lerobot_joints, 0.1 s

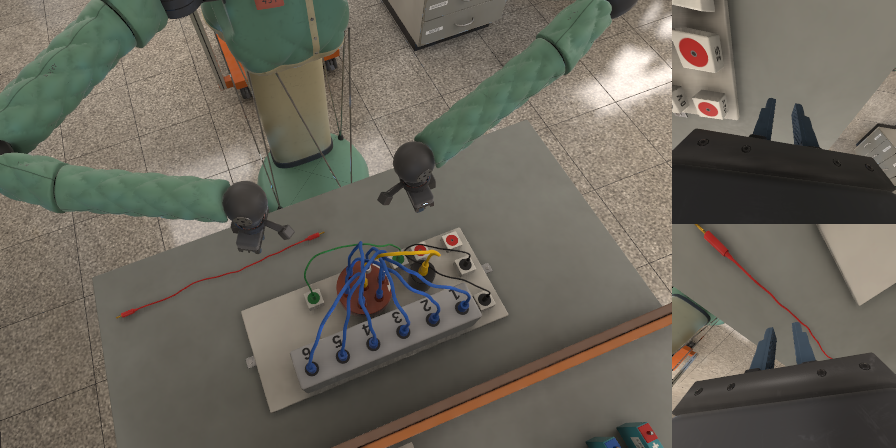R joints 86 59 -101 125 -100 84 6, 603 -263 967, -4 -8 -100, 88 -47 0, 24. L joints 95 40 -116 119 -100 76 -11, 631 146 927, 0 15 -99, -100 4 0, 24. Torso joints 758. Base. Camera 1082 -182 1952, -42 10 -90, 35 93 -6
{"right_j1.pos": 86.3, "right_j2.pos": 58.5, "right_j3.pos": -101.4, "right_j4.pos": 125.1, "right_j5.pos": -100.1, "right_j6.pos": 84.3, "right_j7.pos": 6.0, "right_grip.pos": 22, "left_j1.pos": 95.1, "left_j2.pos": 39.8, "left_j3.pos": -116.4, "left_j4.pos": 119.4, "left_j5.pos": -100.4, "left_j6.pos": 76.3, "left_j7.pos": -11.4, "left_grip.pos": 22, "t1.pos": 758.3, "forward.pos": 0.0, "left.pos": 0.0, "turn_left.pos": 0.0}

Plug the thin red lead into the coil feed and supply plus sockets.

{"right_j1.pos": 86.9, "right_j2.pos": 61.7, "right_j3.pos": -102.9, "right_j4.pos": 123.4, "right_j5.pos": -101.2, "right_j6.pos": 88.4, "right_j7.pos": -3.1, "right_grip.pos": 22, "left_j1.pos": 94.8, "left_j2.pos": 33.7, "left_j3.pos": -116.4, "left_j4.pos": 119.0, "left_j5.pos": -100.0, "left_j6.pos": 80.2, "left_j7.pos": -5.4, "left_grip.pos": 22, "t1.pos": 760.7, "forward.pos": 0.1, "left.pos": 0.0, "turn_left.pos": 0.0}
